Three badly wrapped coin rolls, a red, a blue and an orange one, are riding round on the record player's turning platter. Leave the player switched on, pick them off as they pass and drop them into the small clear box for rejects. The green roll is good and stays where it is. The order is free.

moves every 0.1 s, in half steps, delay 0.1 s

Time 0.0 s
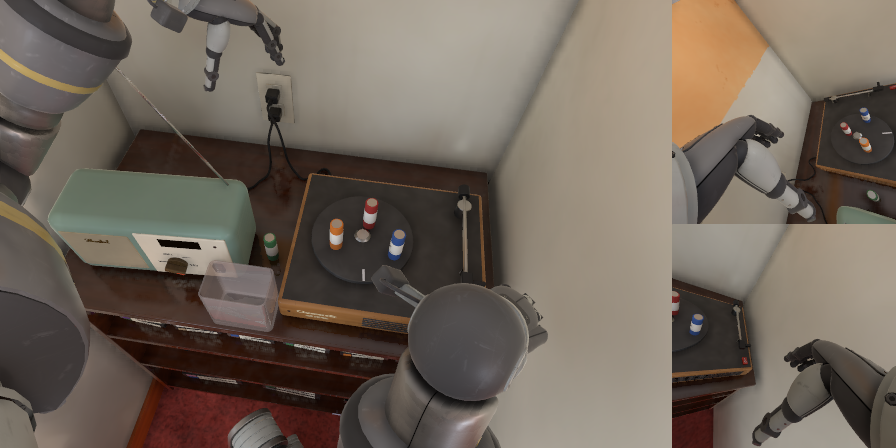C556 R540613289500600500581500559080t513490603i518589604m503590605r489590602l476588586e501625222 L472587367500600500419500441081t513510603i518411604m503411605r489410602l476412586e402595324

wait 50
Le516514500
Le534530498
Le544534496
Le542530497
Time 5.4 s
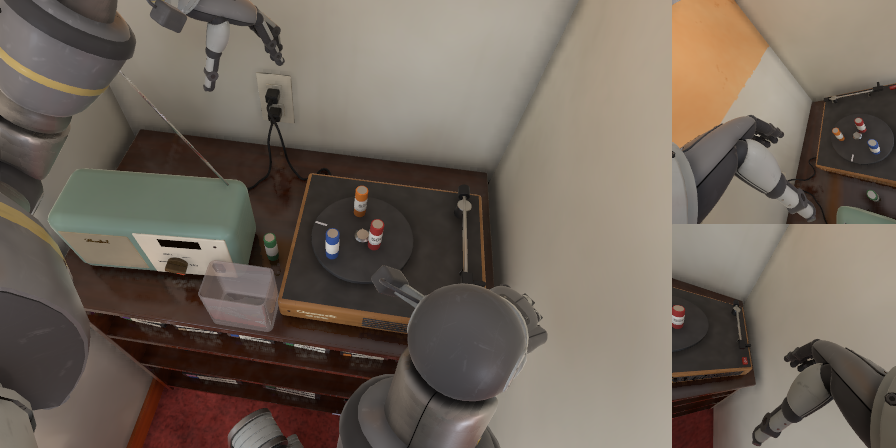C556 R540613289500600500581500559080t513490603i518589604m503590605r489590602l476588586e501625222 L472587367500600500419500441081t513510603i518411604m503411605r489410602l476412586e409600323

hold
hold
hold
L522510499500502500500t500497501i500503501m500503500r500503500l500502501e489488505
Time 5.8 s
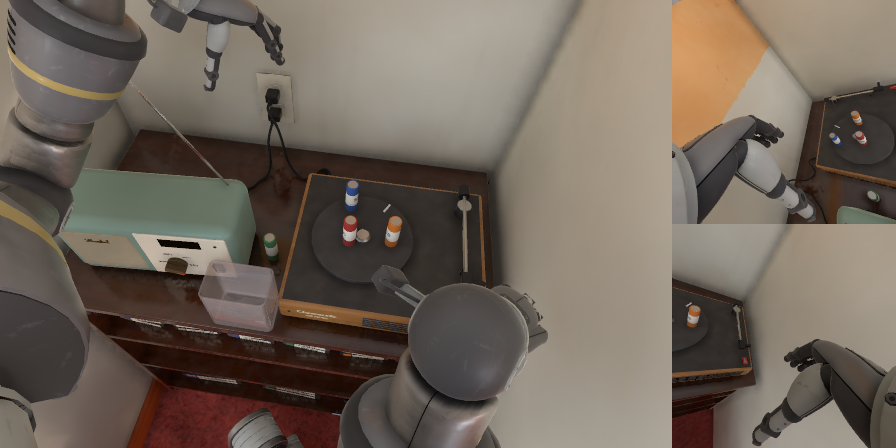C556 R540613289500600500581500559080t513490603i518589604m503590605r489590602l476588586e501625222 L472587367500600500419500441081t513510603i518411604m503411605r489410602l476412586e411602323

L548520500500506500500t500494501i500506501m500507500r500507500l500505503e476470515
L567534502500510500500t500491501i500509501m500510500r500510500l500507504e484470518
L575548503500510500500t500489500i500510500m500511500r500510500l500507503
L575558501500510498500t500490500i500510500m500510500r500510500l500508503
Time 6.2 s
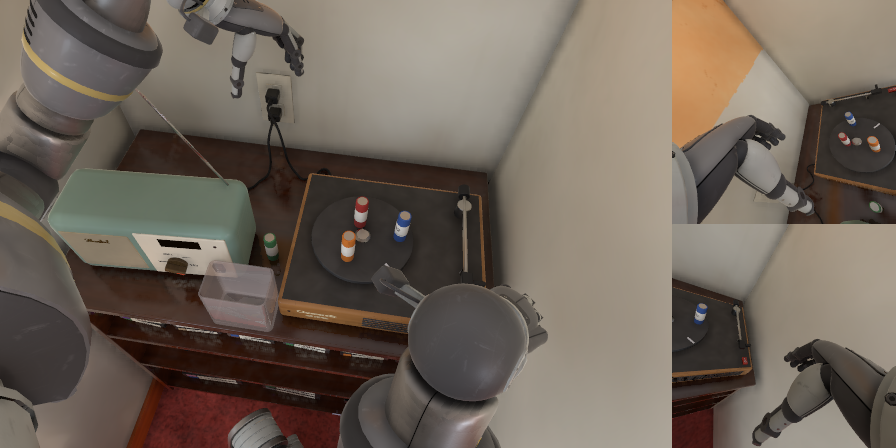C556 R540613289500600500581500559080t513490603i518589604m503590605r489590602l476588586e501625223 L483593367499600500416499446071t513503605i518419606m503419605r490418602l476418589e410597327

L568566499500512498500t500495500i500502500m500501500r500506500l500505502
L561574500500512500500t500499500i500500499m500501500r500501500l500504502
L553580501500512500500t500498500i500502500m500503500r500502500
L546582500500510498500t500493500m500503500
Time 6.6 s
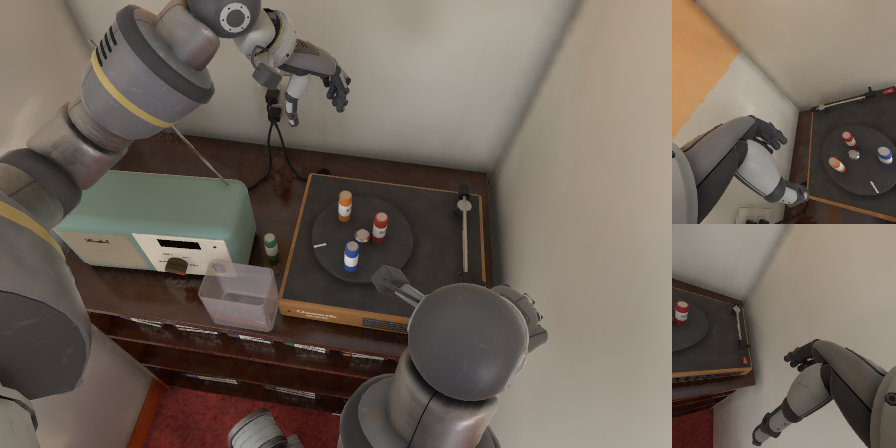C556 R540613289500600500581500559080t513490603i518589604m503590605r489590602l476588586e501625223 L496606367499600500412499452060t513496605i518424605m503423605r490425602l477424591e415600326

L542586501502510498500t500499500m500501500r500501500
L536588499502512500500t500498500i500502500m500501500r500501500
L532586500500512500500t500502500i500501500
L524570501500508500500
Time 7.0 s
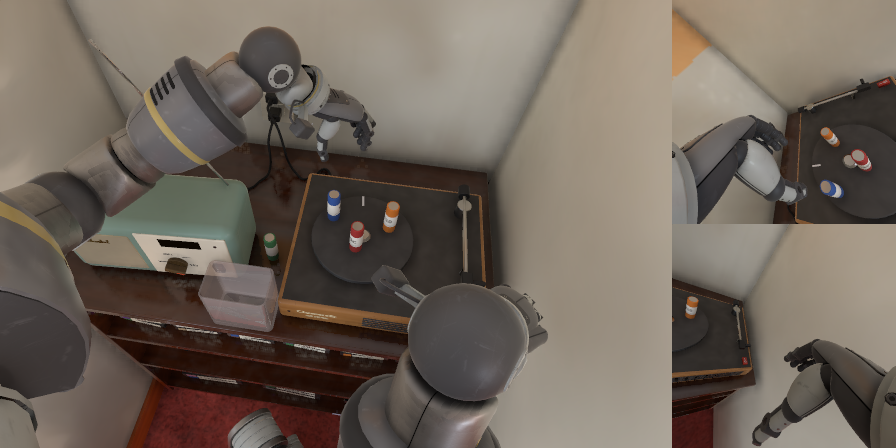C556 R540613289500600500581500559080t513490603i518589604m503590605r489590602l476588586e501625223 L507628367499600500408499461053t513493605i518428605m503427605r490427602l477426592e421608322

L514550500500506500500
L506526499
hold
Li500499500
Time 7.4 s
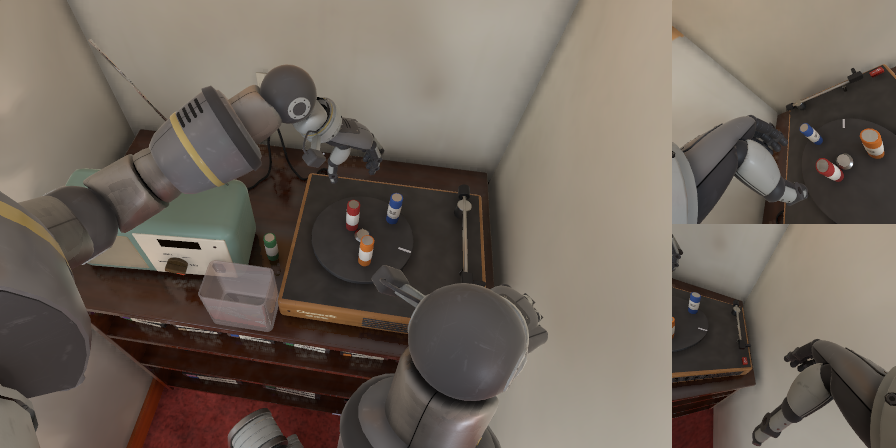C556 R540613289500600500581500559080t513490603i518589604m503590605r489590602l476588586e501625223 L510637367499600500406499465054t513494605i518428605m503427605r490427602l477426592e423609321

L500500500
hold
hold
hold
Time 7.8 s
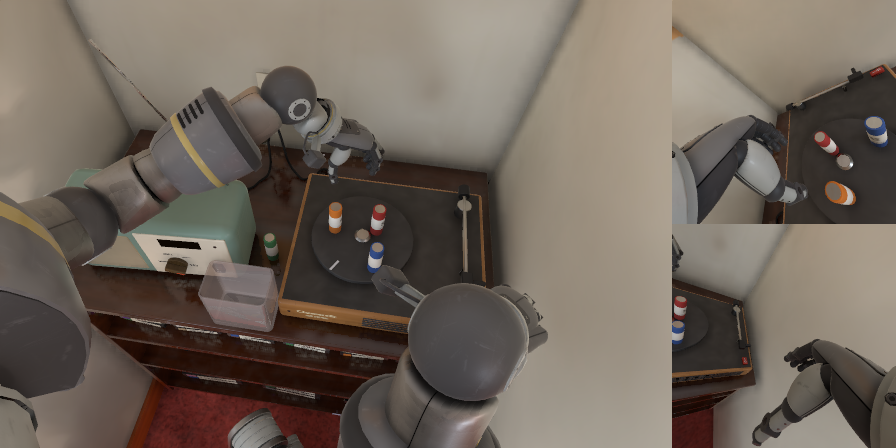C556 R540613289500600500581500559080t513490603i518589604m503590605r489590602l476588586e501625223 L510637367499600500406499465054t513494605i518427605m503427605r490427602l477426592e423609321

hold
hold
hold
hold
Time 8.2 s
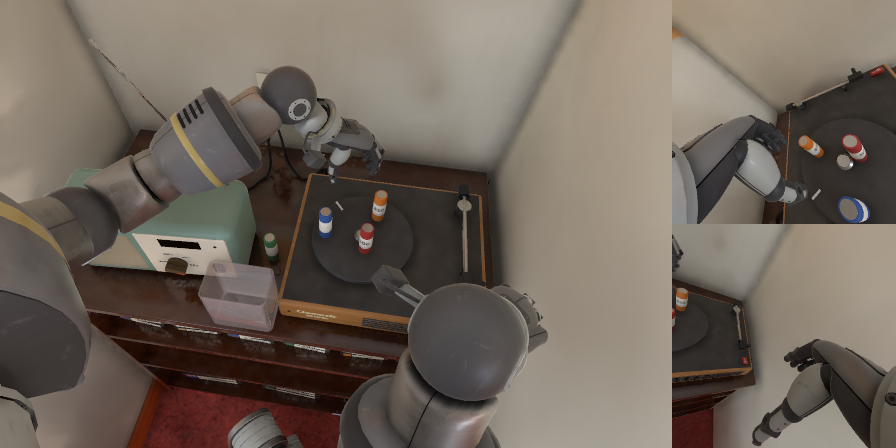C556 R540613289500600500581500559080t513490603i518589604m503590605r489590602l476588586e501625223 L510637367499600500406499465054t513494605i518427605m503427605r490427602l477426592e423609321

hold
hold
hold
hold
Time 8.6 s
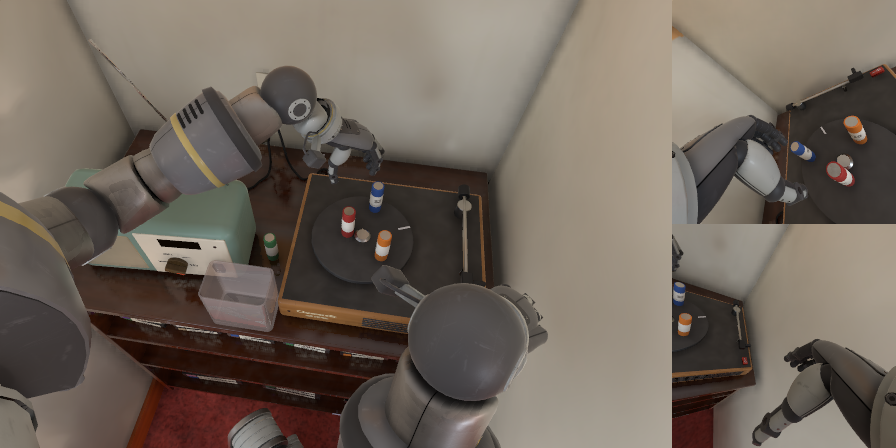C556 R540613289500600500581500559080t513490603i518589604m503590605r489590602l476588586e501625223 L510637367499600500406499465054t513494605i518427605m503427605r490427602l477426592e423609321

hold
hold
hold
hold
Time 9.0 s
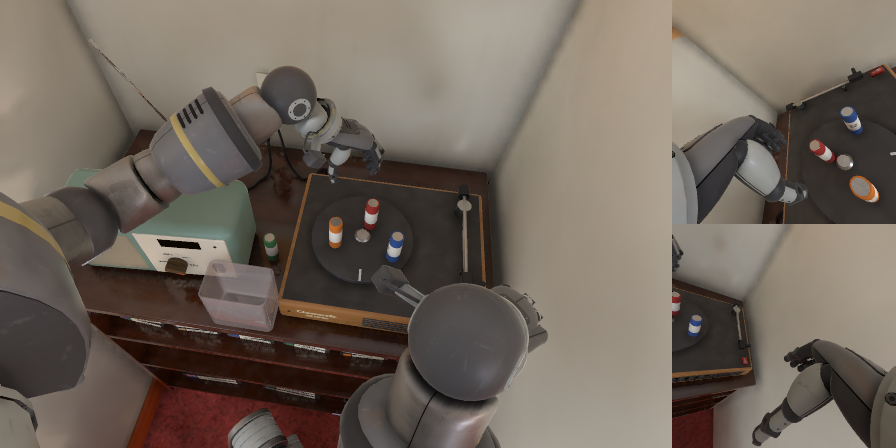C556 R540613289500600500581500559080t513490603i518589604m503590605r489590602l476588586e501625223 L510637367499600500406499465054t513494605i518427605m503427605r490427602l477426592e423609321

hold
hold
hold
hold
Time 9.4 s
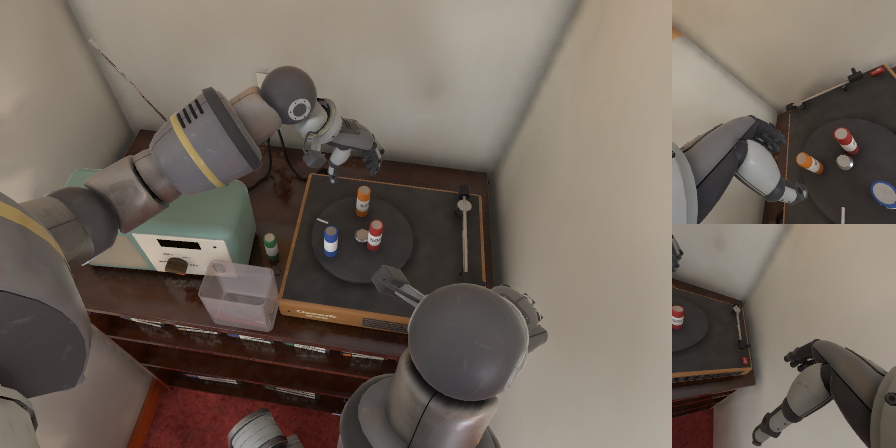C556 R540613289500600500581500559080t513490603i518589604m503590605r489590602l476588586e501625223 L510637367499600500406499465054t513494605i518427605m503427605r490427602l477426592e423609321

hold
hold
hold
hold
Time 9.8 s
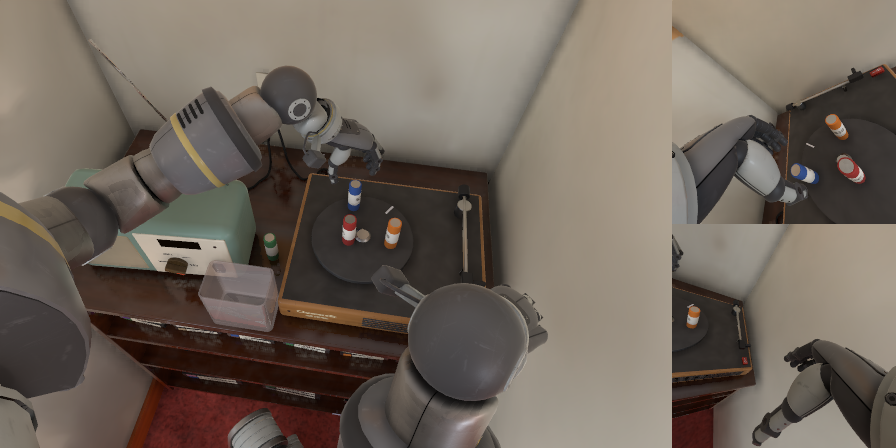C556 R540613289500600500581500559080t513490603i518589604m503590605r489590602l476588586e501625223 L510637367499600500406499465054t513494605i518427605m503427605r490427602l477426592e423609321

hold
L515506492500500498500
L530512480
L537514461
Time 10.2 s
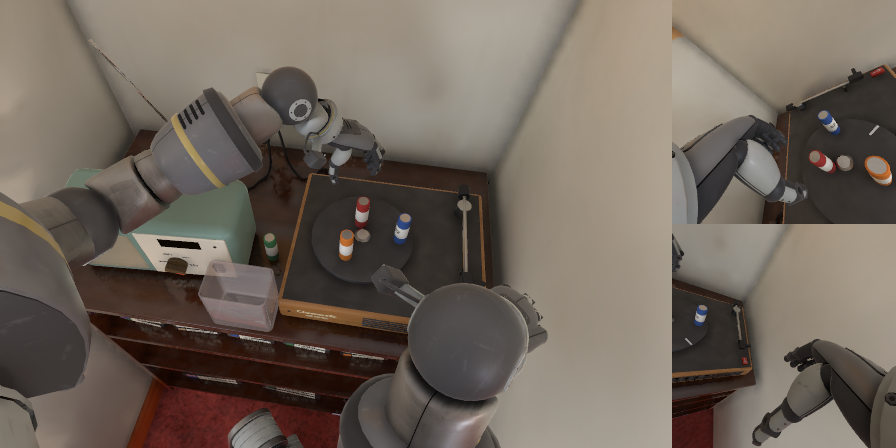C556 R540613289500600500581500559080t513490603i518589604m503590605r489590602l476588586e501625223 L512638365500600499406500465054t513494605i518427605m503427605r490427602l477426592e425611320

L537514443e521526473
L521520425
L500530419t500499500i500501500m500502500r500502500
L469544449t500495500i500505500m500505500r500505500l500504500
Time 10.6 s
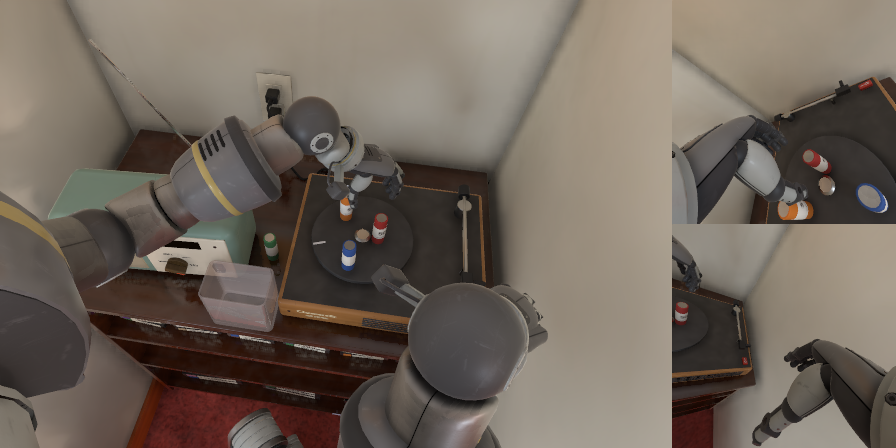C556 R540613289500600500581500559080t513490603i518589604m503590605r489590602l476588586e501625222 L518642352500600500406500465054t513494605i518427605m503427605r490427602l477426592e425617312

L447556493t500492500i500508500m500508500r500508500l500507500
L447554529t500489500i500511500m500510500r500510500l500510499
L464546549t500489500i500511500m500511500r500511500l500510499
L493526557t500490500i500511500m500512500r500512500l500510500
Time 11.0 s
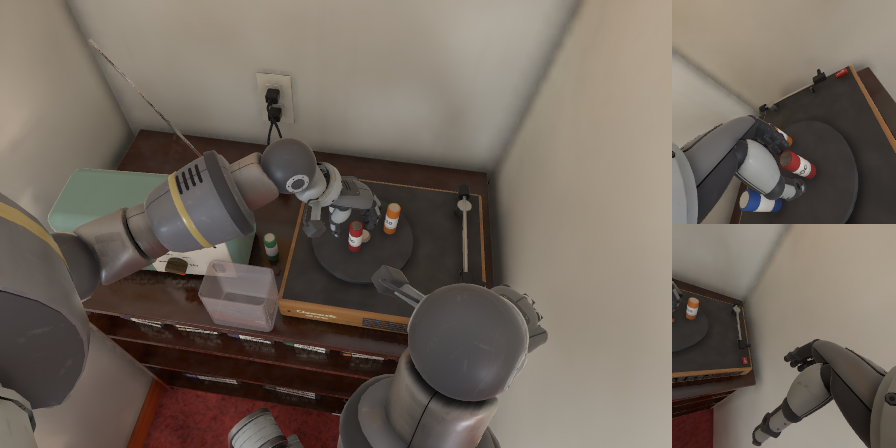C556 R540613289500600500581500559080t513490603i518589604m503590605r489590602l476588586e501625222 L508653352500600500406500465036t513485605i518437606m504437605r490437602l477435592e417616310

L519508556t500490500i500511500m500512500r500512500l500510500
L542500541t500489500i500506500m500505500r500505500l500506500
L555500519t500496500i500506500m500503500r500505500l500505500
L557500489t500497499i500502499m500502499r500505500l500506500
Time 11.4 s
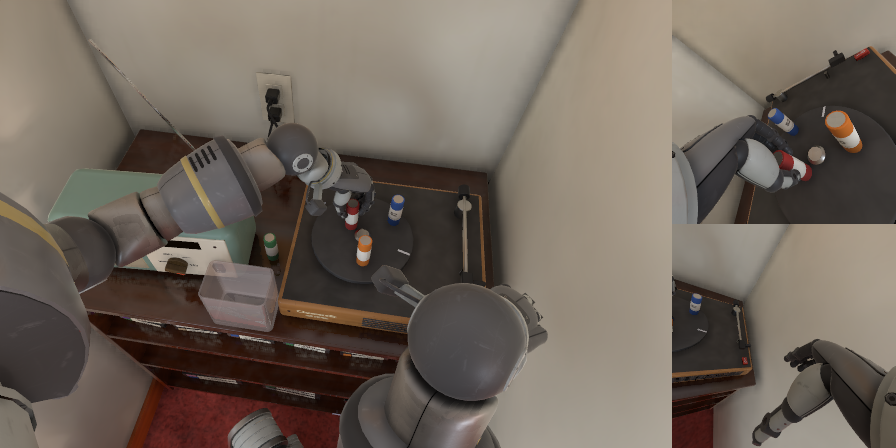C556 R540613289500600500581500559080t513490603i518589604m503590605r489590602l476588586e501625222 L514656362500600499406500465016t513476605i518447606m503446606r490448602l477445592e427615315

L550498463t501491497i500506498m500505498
L525488446t502488496m500506498
L498474440m500505498
L471450449t501488496i499507498m500508497r500502500l500503500
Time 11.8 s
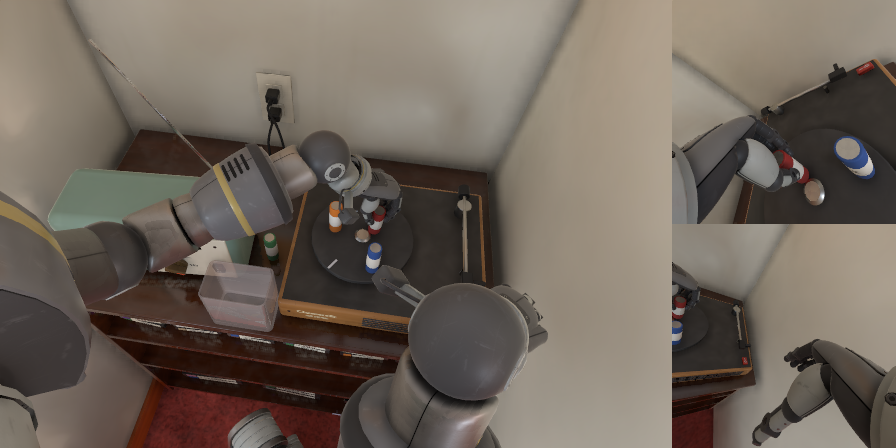C556 R540613289500600500581500559080t513490603i518589604m503590605r489590602l476588586e501625223 L522654353500600499406500465014t513475605i518449605m503447606r490453602l477451592e429618311

L451430466t500487496i499508498
L443422493t500485495i499509497m501509497e447480509
L439422514500500500500t500483494i500510497
L438446508
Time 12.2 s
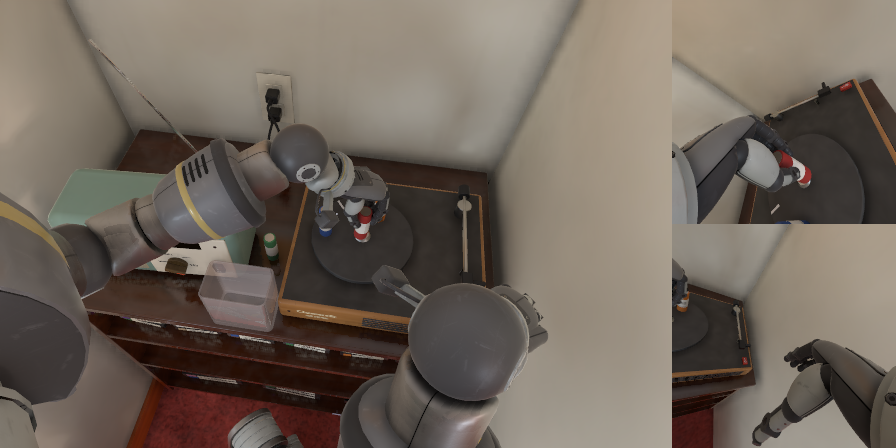C556 R540613289500600500581500559080t513490603i518589604m503590605r489590602l476588586e501625223 L511639348501600500407501464013t514475604i517449605m503447606r490455602l477453592e417614313

L436474490
L423492467500500498500
L411498453502500498500
L406504441502500498500e407484421
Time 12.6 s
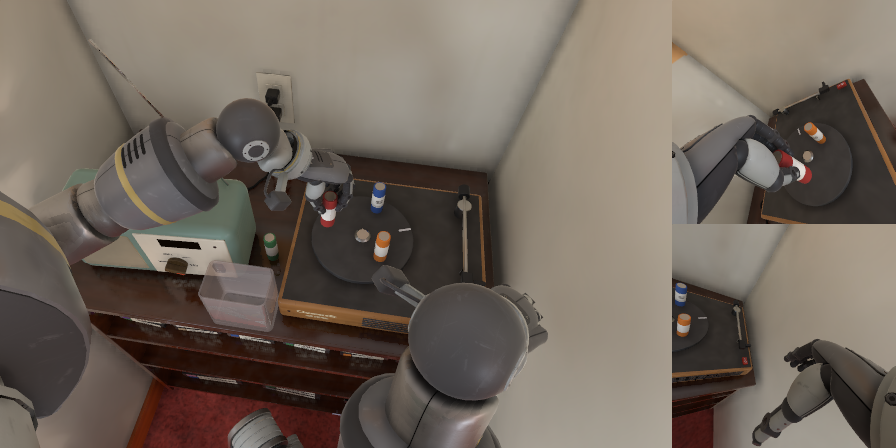C556 R540613289500600500581500559080t513490603i518589604m503590605r489590602l476588586e501625223 L495634344502600500407502464013t514474604i518450606m503447606r490455602l477454592e400609306

L408510439e413484406
L410518439
L414524442500500500500
L430524455502500498500
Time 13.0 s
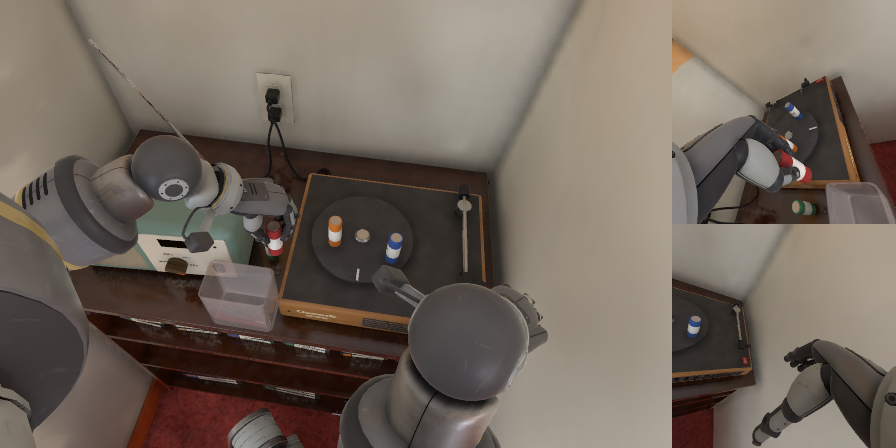C556 R540613289500600500581500559080t513490603i518589604m503590605r489590602l476588586e501624222 L477636333503600501407503464013t514474604i518450606m503447606r490455602l477454592e386606290

L452522468t499484495m500510496
L476514483
hold
hold
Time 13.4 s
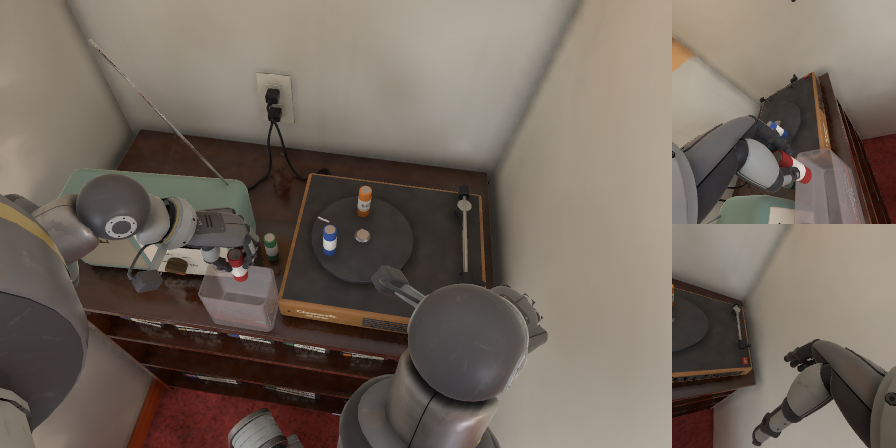C556 R540613289500600500581500559080t513490603i518589604m503590605r489590602l476588586e501625222 L466640325504600502407504464013t513475604i518450605m503448606r490455602l477454592e377601275

hold
hold
hold
hold
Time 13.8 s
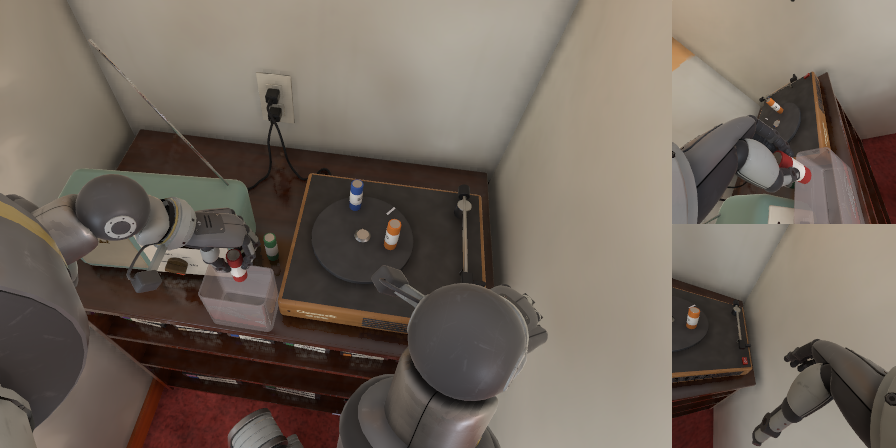C556 R540613289500600500581500559080t513490603i518589604m503590605r489590602l476588586e501625222 L466640325504600501407504464013t513475605i518450605m503448606r490455602l477454592e377601275

hold
L498520500502500514500
L496540501504500528500
L494544503504500534500
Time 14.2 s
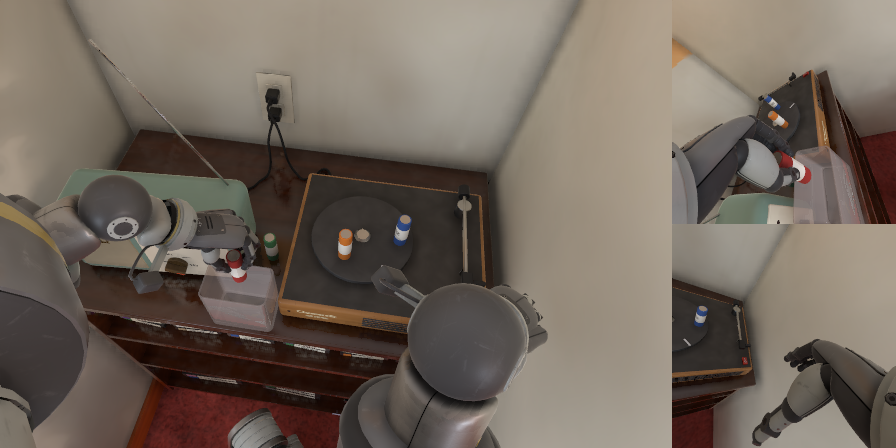C556 R540613289500600500581500559080t513490603i518589604m503590605r489590602l476588586e501625222 L465644325497600502407498464013t513475605i518450605m503448606r490455602l477454592e379603277

L490538503507500535500
L490526501506500533500
L492516501504500530500t500487496i499506498m501507497
L496508501503500520500t500495499i500502499m500502499
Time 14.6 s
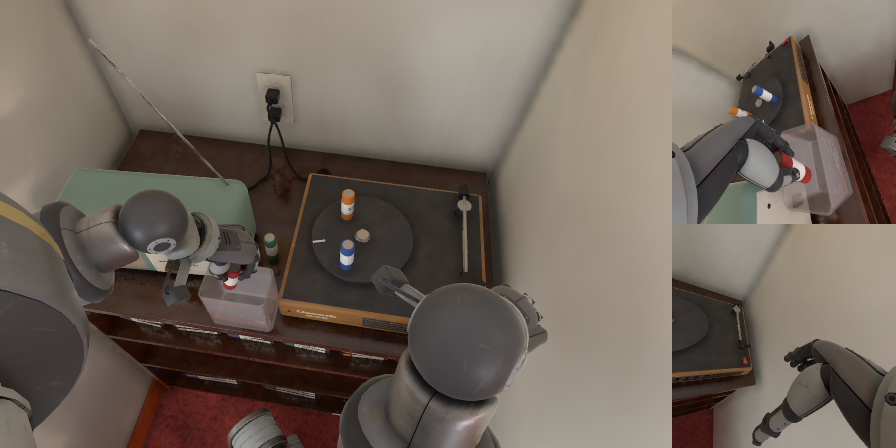C556 R540613289500600500581500559080t513490603i518589604m503590605r489590602l476588586e501625222 L462651326471596507410475464013t513475605i518450605m503448606r490455602l477454592e383606285

Lt500501500i500499500m500499500
Lr500499500l500499500
Lt500501500i500499500r500498500l500498500
L500500500t500501500m500499500
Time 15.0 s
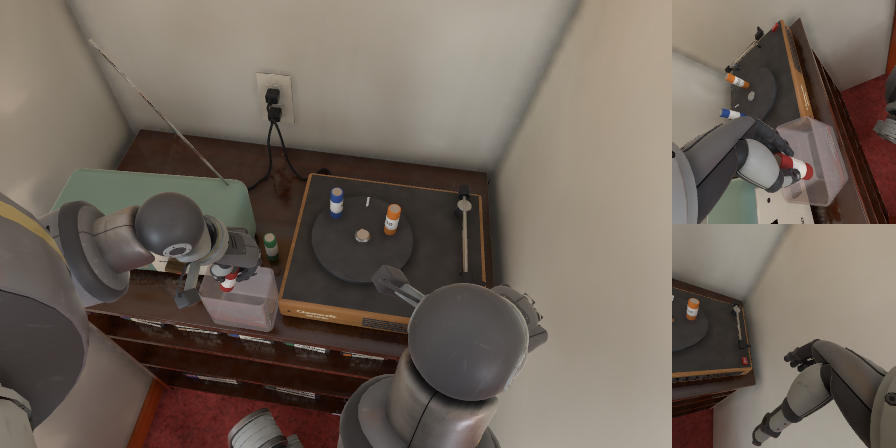C556 R540613289500600500581500559080t513490603i518589604m503590605r489590602l476588586e501625222 L462651326466594507412470464016t513477605i518449605m502446606r490454602l477453592e384606286

Lt500502500i500496500m500497500r500494500l500494500
Lt500505500i500493500m500494499r500493499l499490500
Lt500508500i500490500m501492499r500489500l500487500
Li499491500m501493499r500487500
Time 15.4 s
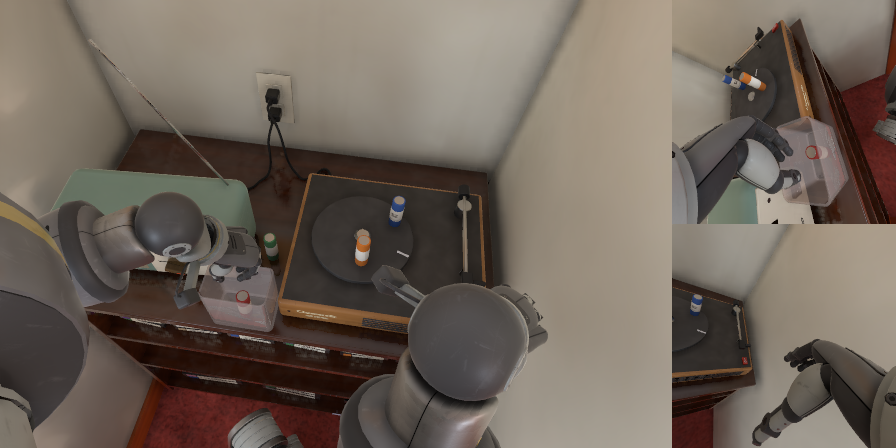C556 R540613289500600500581500559080t513490603i518589604m503590605r489590602l476588586e501625222 L462652326466594507412470464024t513480605i518444605m503442606r490448602l477445592e384606286

Ll500491500
Lr500494500
Li500499500
hold
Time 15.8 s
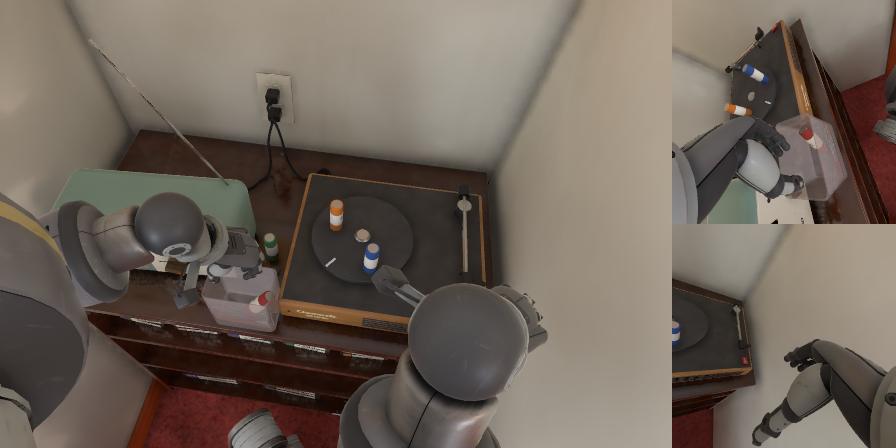C556 R540613289500600500581500559080t513490603i518589604m503590605r489590602l476588586e501625222 L462652326466594507412470464036t513485605i517437605m503437605r490437602l477435592e384606286

L500496500m500499500r500499500
L505474505499500496500t500504500i500496500m500496500r500496500l500496500
L514450514499500492500t500507500i500492500m500493500r500492500l500493500
L536442532498500488500t500508500i500492500m500492500r500492500l500493500
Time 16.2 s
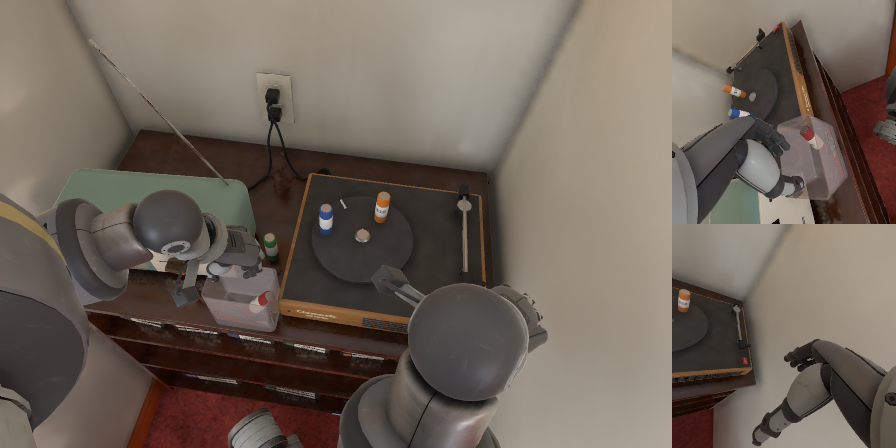C556 R540613289500600500581500559080t513490603i518589604m503590605r489590602l476588586e501625222 L462649326467594507411471464038t513486605i518436605m503435605r490435602l477433592e384606286

L557446549496500486500
L568460560496500486500l500498500
L575476565496500484500i500499500e564520562
L577486567496500484500e569522554
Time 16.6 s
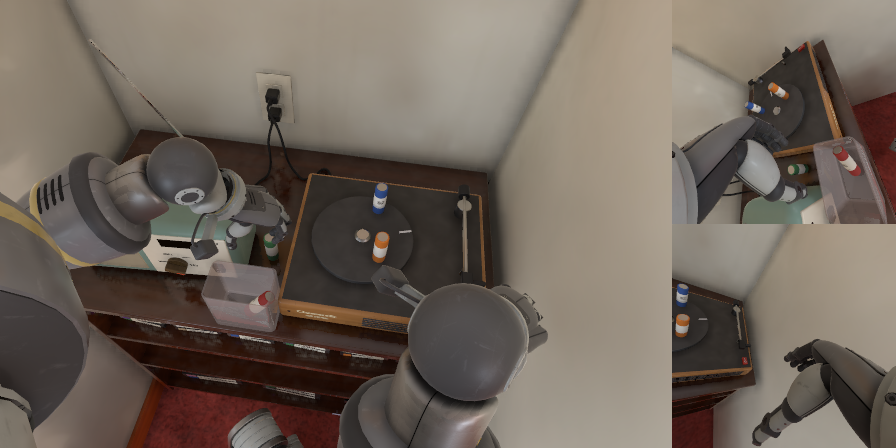C556 R540613289500600500581500559080t513490603i518589604m503590605r489590602l476588586e501625222 L476638338477597505409480464053t513493605i518428605m503428605r489427602l477426592e395609302

L579492567498500484500
L579498567498500484500
L577502567496500484500
L577504567496500484500
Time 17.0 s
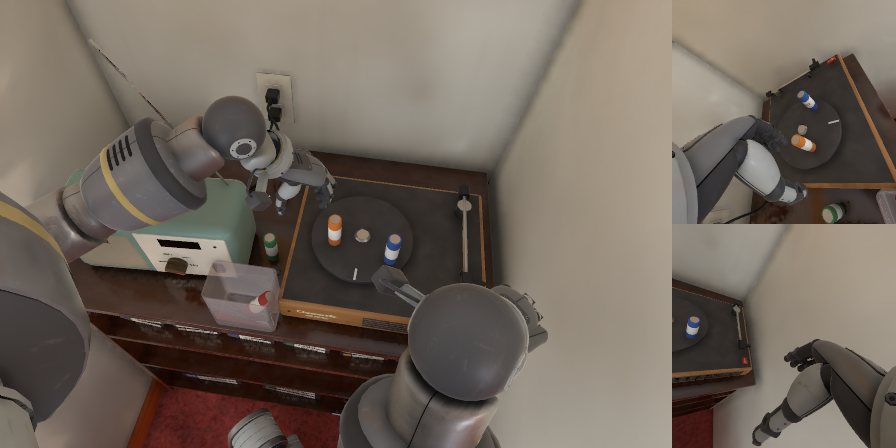C556 R540613289500600500581500559080t513490603i518589604m503590605r489590602l476588586e501625222 L494636353489599502407490465053t513494605i518428605m503427605r489427602l477425592e411611313

L575506565498500486500
L561504553498500488500
L543504537499498490500
L520502518
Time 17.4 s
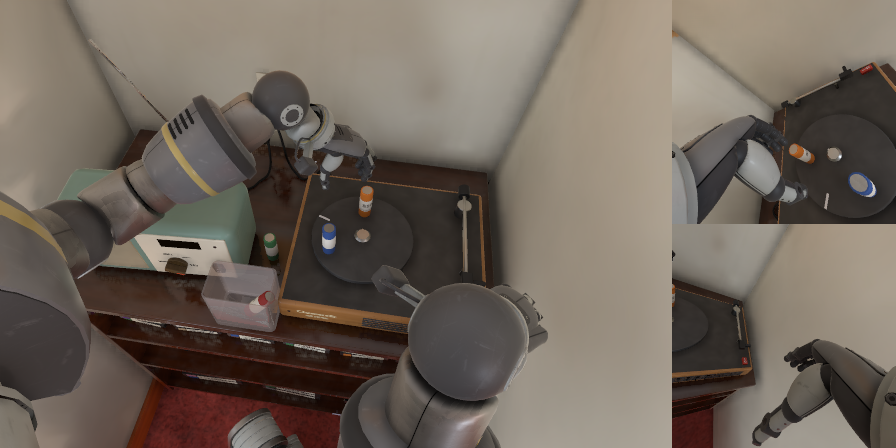C556 R540613289500600500581500559080t513490603i518589604m503590605r489590602l476588586e501625222 L509637366498600500406498465053t513494605i518428605m503427605r489427602l477425592e425612318

L507500505
L500500500
hold
hold
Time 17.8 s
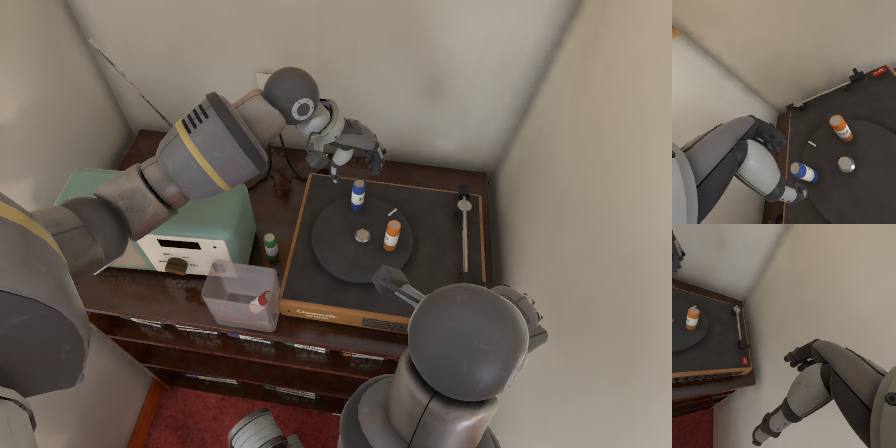C556 R540613289500600500581500559080t513490603i518589604m503590605r489590602l476588586e501625222 L511637367500600500407500464053t513494605i518428605m503427605r489427602l477425592e425612319

hold
hold
hold
hold
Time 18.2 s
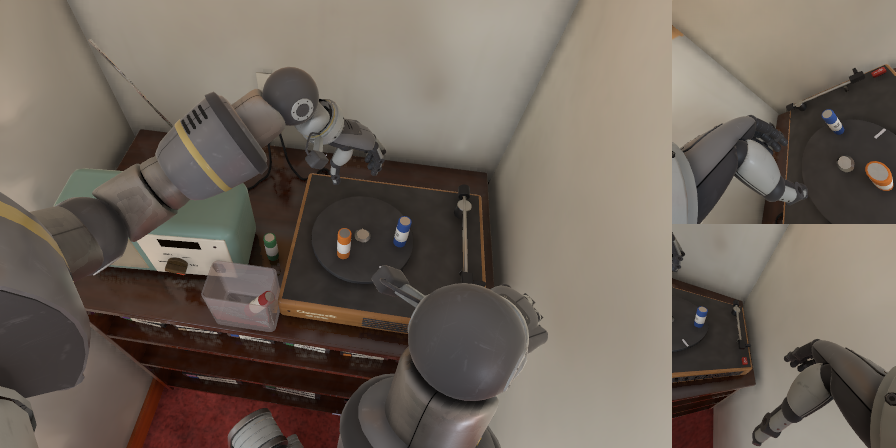C556 R540613289500600500581500559080t513490603i518589604m503590605r489590602l476588586e501625222 L510637367500600500407500464053t513494605i518428605m503427605r489427602l477425592e425612318

hold
hold
hold
hold
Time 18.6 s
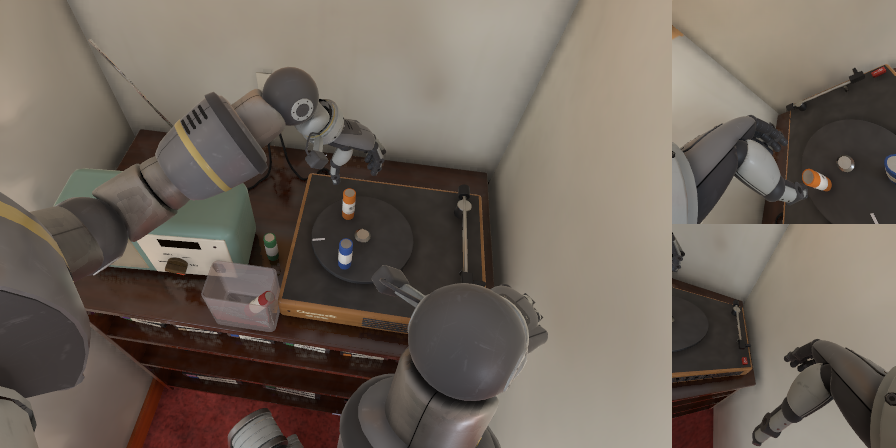C556 R540613289500600500581500559080t513490603i518589604m503590605r489590602l476588586e501625222 L510637367500600500407500464053t513494605i518428605m503427605r489427602l477425592e425612318

hold
hold
hold
hold
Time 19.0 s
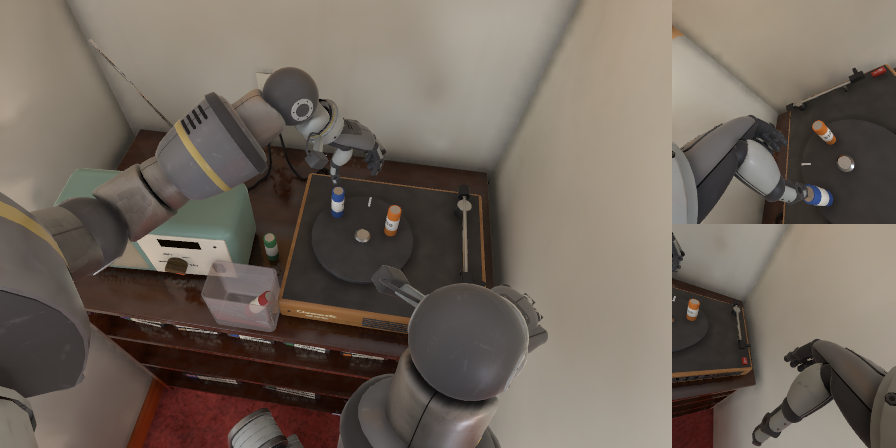C556 R540613289500600500581500559080t513490603i518589604m503590605r489590602l476588586e501625222 L510637367500600500407500464053t513494605i518428605m503427605r489427602l477425592e425612318

hold
hold
hold
hold
